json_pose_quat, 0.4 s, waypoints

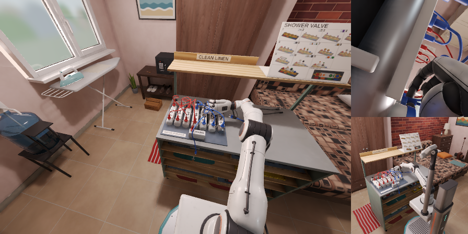R 801 126 958, 54 81 -25, -82 57 9, 0, tips 22 53 153, 28 81 158, 9 64 89, -15 61 80, -31 59 73. Base. Head 14 43. Camera 22 175 1541, 71 17 -69, 23 -97 0
{"arm": {"position": [0.801, 0.126, 0.958], "rotation": [0.527, -0.340, 0.712, 0.315], "gripper": 0.000, "thumb": [0.022, 0.053, 0.153], "index": [0.028, 0.081, 0.158], "middle": [0.009, 0.064, 0.089], "ring": [-0.015, 0.061, 0.080], "little": [-0.031, 0.059, 0.073]}, "base": [0.000, 0.000, 0.000], "head": [0.236, 0.757]}

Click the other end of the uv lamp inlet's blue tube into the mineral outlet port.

{"arm": {"position": [0.802, 0.127, 0.936], "rotation": [0.526, -0.341, 0.713, 0.314], "thumb": [0.029, 0.082, 0.136], "index": [0.032, 0.050, 0.136], "ring": [-0.015, 0.061, 0.079], "little": [-0.031, 0.060, 0.072]}}
